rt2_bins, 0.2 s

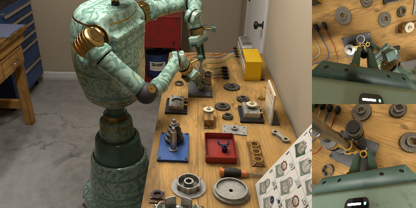R 400 182 63, 38 48 -79, 79 -62 0, 21. L 399 215 195, 25 -3 -97, -13 -99 0, 18. Base. Camera 891 -1459 893, -36 80 -48, 92 40 -2

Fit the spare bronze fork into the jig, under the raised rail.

0 127 129 128 127 130 130 255 128 128 128 128 128 128 255 128 128 128
